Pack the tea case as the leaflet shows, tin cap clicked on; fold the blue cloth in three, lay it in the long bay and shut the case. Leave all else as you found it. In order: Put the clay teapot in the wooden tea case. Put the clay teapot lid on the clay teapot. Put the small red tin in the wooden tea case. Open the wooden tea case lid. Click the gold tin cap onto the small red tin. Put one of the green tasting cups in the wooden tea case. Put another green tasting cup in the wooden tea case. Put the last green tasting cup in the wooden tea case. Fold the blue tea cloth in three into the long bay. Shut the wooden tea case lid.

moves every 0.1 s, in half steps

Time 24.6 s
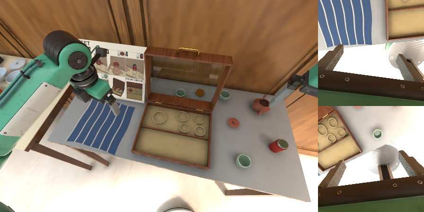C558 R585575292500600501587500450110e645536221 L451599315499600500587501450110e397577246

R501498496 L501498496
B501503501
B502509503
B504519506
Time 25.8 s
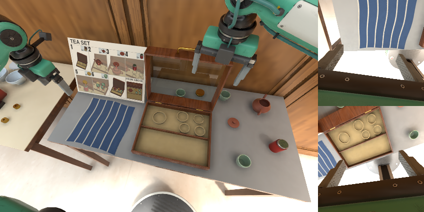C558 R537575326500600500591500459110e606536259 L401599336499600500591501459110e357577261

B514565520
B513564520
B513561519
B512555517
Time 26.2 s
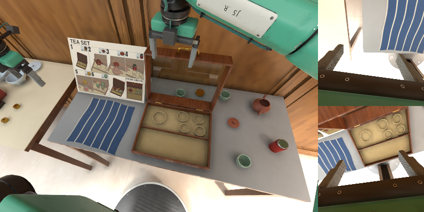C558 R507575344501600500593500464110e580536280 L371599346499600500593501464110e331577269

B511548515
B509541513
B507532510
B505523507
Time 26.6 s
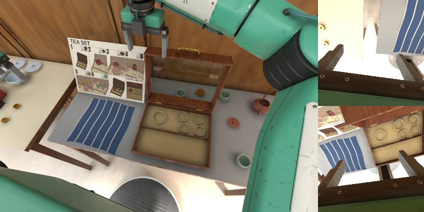C558 R489575354501600500594500467110e562536294 L353599351499600500594501467110e313577273

B503513504
hold
hold
hold
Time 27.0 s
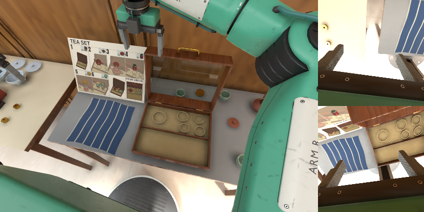C558 R487575355500600501595500467110e559536296 L351599351499600500594501467110e310577274

hold
hold
hold
hold
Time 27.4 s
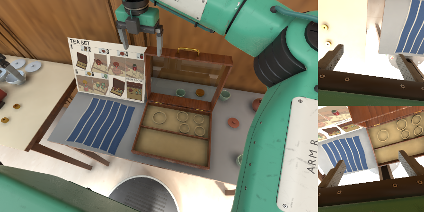C558 R486575355500600500595500467110e558536297 L350599352499600500595501467110e310577274

hold
hold
hold
hold
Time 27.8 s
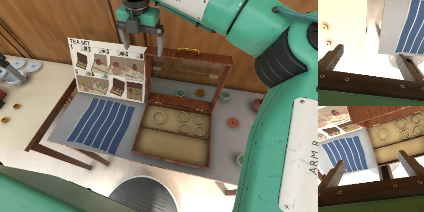C558 R486575355500600500595500467110e559536297 L351599352499600500594501467110e310577274

hold
L503500497
L504502495
L506504496
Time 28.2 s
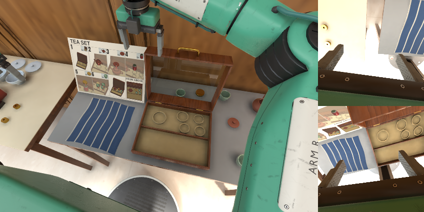C558 R486575355500600500595500467110e558536297 L351600351499600500595501467110e310577274

L506508496
L508510494499502497500e501508503
L508514494e503512505
L511516493e503516503
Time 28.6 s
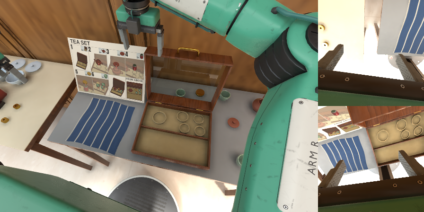C558 R486575355500600500595500467110e558536296 L352603351500600499594500467110e310578274

L515518494499502497500e503510505
L517520493e503514503
L519524494499502497500e503514505
L523522495499504497500e503514505
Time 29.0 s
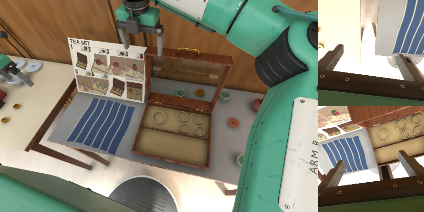C558 R486575355500600500595500467110e559535297 L355607350502600498594498465110e311582274

L526528492497504497500e504518508
L530526493499504496500e506520508
L534530493499504496500e506522508
L538530494499506496500e508522513
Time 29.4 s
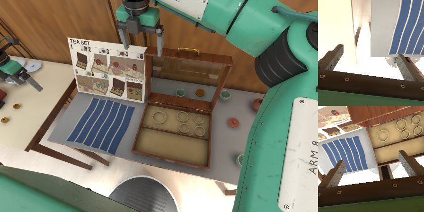C558 R486575355500600500595500467110e558536297 L362614349504600497592495462110e312586275

L542530493499508496500e509522516
L544528494499510496500e511524518
L549528493499510496500e510520520
L553528495499510496500e511520523
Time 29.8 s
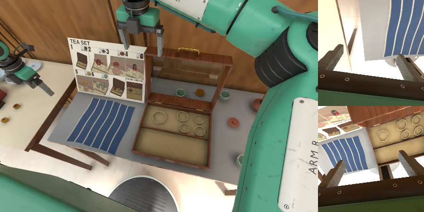C558 R486575355500600500595500467110e558536297 L371621349507600496590492456110e314591279

L558526492498510493500e514522526
L561524493500512494500e516522529
L562522491499514496500e517520531
L564520492501514496500e518518534
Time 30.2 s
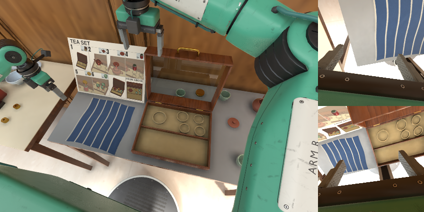C558 R486575355500600500595500467110e558536297 L383626348510599494585489448110e317596284

L565516490501514496500e518516534
L565516488501516496500e521514537
L565512488501518496500e521512537
L565510488503516497500e521510537
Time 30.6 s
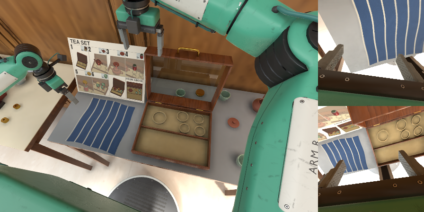C558 R486575355500600500595500467110e558536297 L396630346511599493578487439110e321598291

L563508488503516499500e523508539
L560506484503516499500e524506540
L556504485502518501500e521502539
L554504484504518501500e521496539
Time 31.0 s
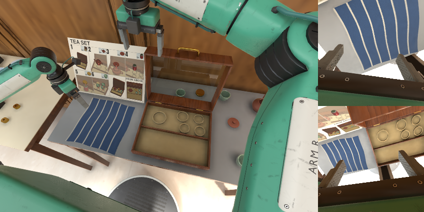C558 R486575355500600500595500467110e558536297 L409632343510599494570489430110e325599299

L549502485504516501500e523488539
L544500483504514501500e520488534
L540500482503514503500e520488534
L537500483503514503500e520486534
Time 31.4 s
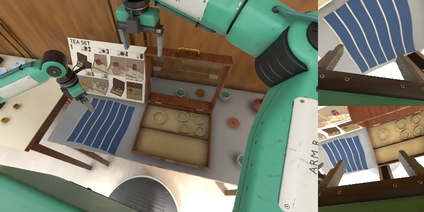C558 R486575355500600500595500467110e558535297 L418632340507600495562492422110e330596307

L532500486503514503500e521484532
L528498486503512503500e516486527
L524498485503512503500e515484524
L520498486503510503500e514484522
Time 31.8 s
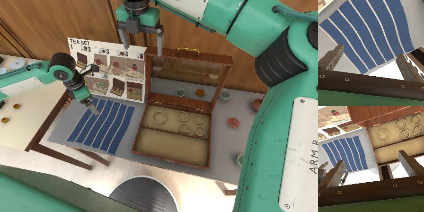C558 R486575355500600500595500467110e558535297 L423633338504600497555495417110e333593312

L517498487503508503500e511486518
L515498488503508503500e513488517
L511500491503508503500e511484517
L509500492503506503500e510486514
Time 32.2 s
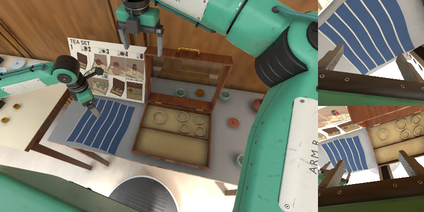C558 R486575355500600500595500467110e558536297 L426633336502600499550498414110e335590316

L507498492501504503500e509490511
L504496493501504503500e508492509
L504498495e506496506
Le505500504
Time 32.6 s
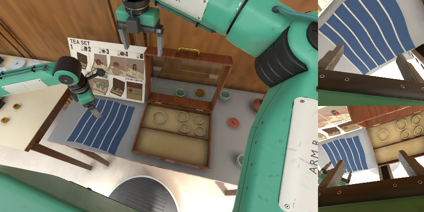C558 R486575355500600500595500467110e558535297 L427633335500600500549500413110e336588318

hold
L501498496
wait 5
L501496496
L502496494
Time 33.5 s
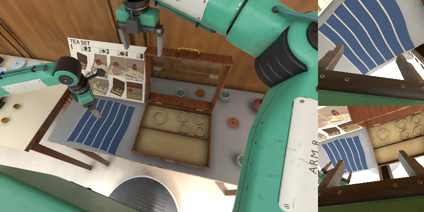C558 R486575355500600500595500467110e558536297 L427633335500600500549500413110e336588318

hold
hold
hold
R516506491500506500500
R531514483500512500500
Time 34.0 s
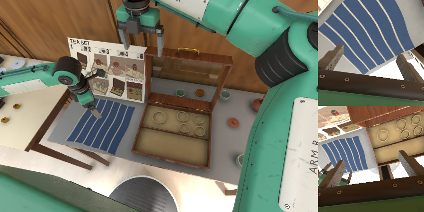C558 R487576354500600500594500466110e559536296 L427633335501600500549500413110e336588318

R558526473500522500500
R577534465500528500500
R592542459500532500500
R594544458500532500500
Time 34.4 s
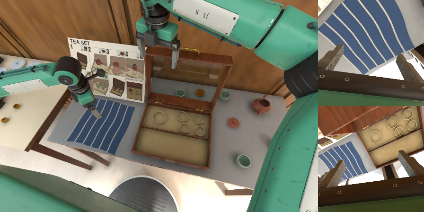C558 R502583348501600501586500449110e574539290 L427632335501600500549500413110e336588318

R596546459500528500500 L501498498
R598546461499522502500e581524447
R599546464497516501500
R600546466498512499500
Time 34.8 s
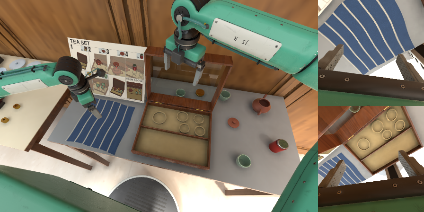C558 R522592341500600500576500435110e592544279 L427632335501600500549500413110e336588318

R599546468500508500500
R599544470
R600544473500498500500
R602546473e550528439
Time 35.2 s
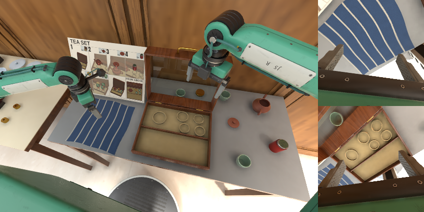C558 R542602335500600501574501433110e606552265 L427632335501600500549500413110e336588317

R601546475501496498500e547524436
R603544478500496500497
R601546483
R601546490
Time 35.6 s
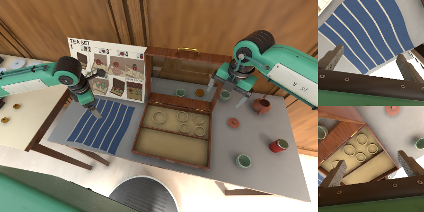C558 R563612330499600500576501435107e615557252 L427632335500600500549500413110e336588317

R602548499501504498500
R602548505501508498500
R599548513500510500500e508516482
R596548522500512500500e504516493 Le503500503
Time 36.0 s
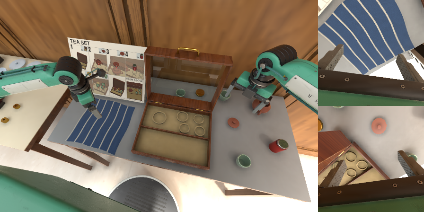C558 R585623331500600500573500432107e618562244 L427632335500600500549500413110e336588318

R595546530501516498500
R594548534501518498500
R593550538501520498500
R593548542501522498500
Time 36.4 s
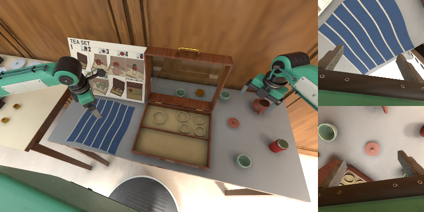C558 R605633338500600499564500423107e618567246 L427632335500600500549500413110e336588318

R591548543503522499500
R590546541503520499500
R588544540503520499500
R580542538500518500500
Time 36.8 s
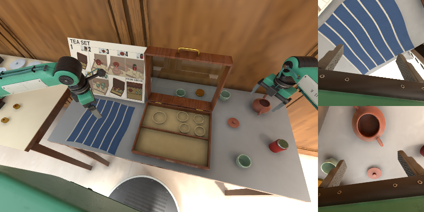C558 R624643346500600500552500415107e614573254 L427632335500600500549500413110e336588318

R560532529501514498500
R538520519501510498500
R518506508
hold
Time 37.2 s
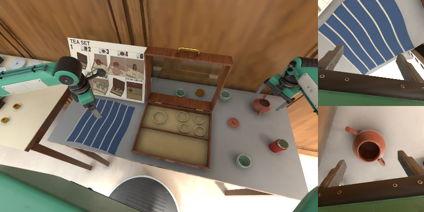C558 R634649350500600499545500411107e610577261 L427632335500600500549500413110e336588318

hold
hold
hold
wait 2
R496496499
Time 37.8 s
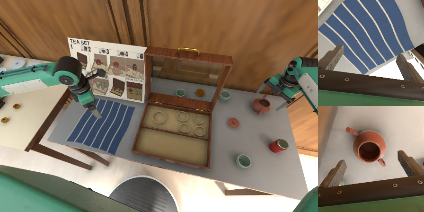C558 R634648351500600500545500411107e610576261 L427632335500600500549500413110e336588318

hold
hold
hold
R499506497
R500516500
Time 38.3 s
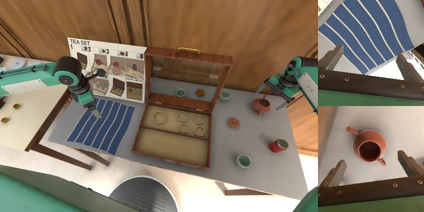C558 R634649351500600500545500411107e610577262 L427632335500600500549500413110e336588318

R501528503
R501538503502500501500
R500542500
R501538498
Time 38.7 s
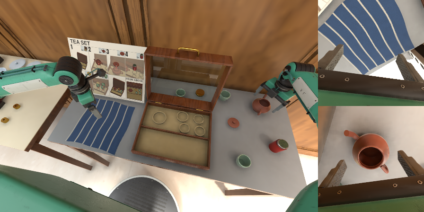C558 R634656352500600500545501411107e608581263 L427632335500600500549500413110e336588318

R499534497
R498532499
R499524497
R499514497
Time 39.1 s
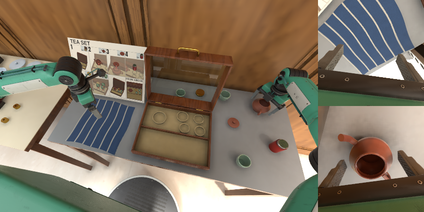C558 R634663352500600500546500411107e607584265 L427632335500600500549500413110e336588318

R499504497
hold
hold
R499498497500500500473
hold
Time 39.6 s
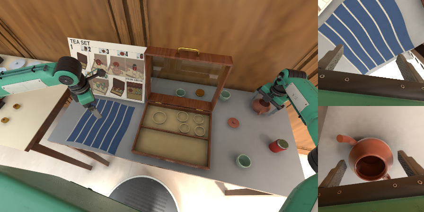C558 R634664352500600500545501411107e606585265 L427632335500600500549500413110e336588318

hold
hold
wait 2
R497492497
R494480494500498500500
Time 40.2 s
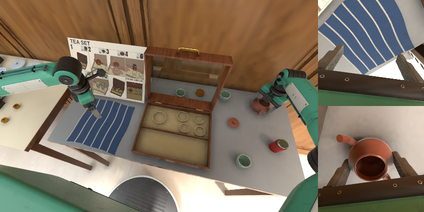C558 R634664352500600500546500411085e607585265 L427632335500600500549500413110e336588318

R480464485500492500500
R459454471500482500500e529464463
R434452457500472500500
R417460445500466500500
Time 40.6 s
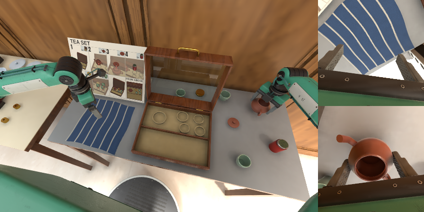C558 R626656347500600500556500417085e613578256 L427632335500600500549500413110e336588318

R407468439500462500500
R400472439499460502500
R399472443499458502500
R400474447499458502500
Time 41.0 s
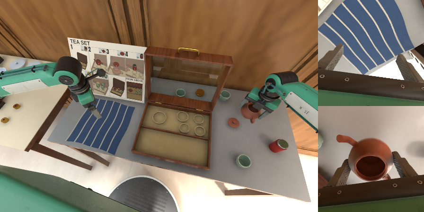C558 R606651335500600501577500436085e619574244 L427632335500600500549500413110e336588318

R398476453499460502500
R396476458499460502500
R395478462497458501500e496488511
R391480467497458501500e494488519
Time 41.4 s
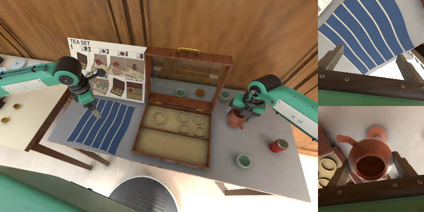C558 R585646327500600501592500460085e620572242 L427632335500600500549500413110e336588318

R389482473500458500500e487494532
R388484477500460500500e485496539
R388484481499460502500e480494548
R387486485499458502500
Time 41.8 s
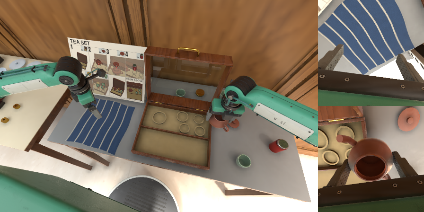C558 R562644323500600500599500489085e617570249 L427633335500600500549500413110e336588318

R389486492500458500500
R391490497500460500500
R392494506499460502500
R394498515499460502500e445502581
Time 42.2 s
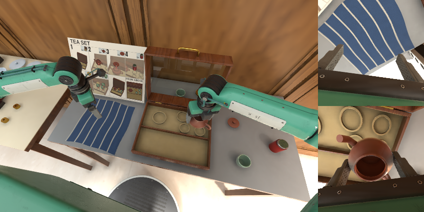C558 R539642323500600500598500518085e609570263 L427632335500600500549500413110e336588318

R394502521502460501500e433502585
R395504530502460501500e430504582
R399508537502460501500e425510578
R401510543499460502500e420512574
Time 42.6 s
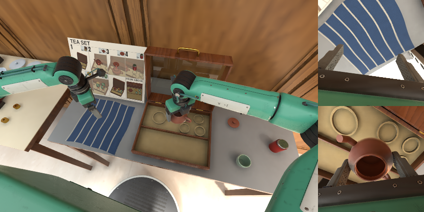C558 R517643329500600500589500546085e595571280 L427632335500600500549500413110e336587318

R404512546500460500500
R408512547502462501500
R421508539502468501500
R447504526502478501500
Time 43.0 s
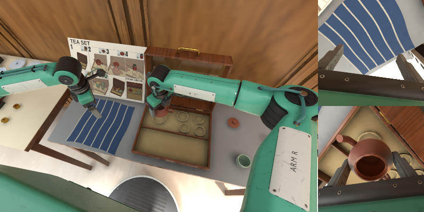C558 R498646339500600499573501568085e578574293 L427633335500600500549500413110e336587318

R471502516502488501500
R490500505
hold
hold
